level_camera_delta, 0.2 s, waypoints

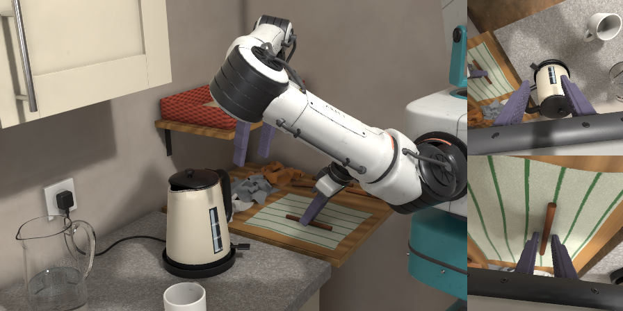R 178 653 1342, -42 85 32, -61 0 -80, 24. L 22 363 1054, -17 97 19, -73 0 -68, 60. Base. Camera 672, -1 33 95, 100 4 0

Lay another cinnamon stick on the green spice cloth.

R501486501 B500500500
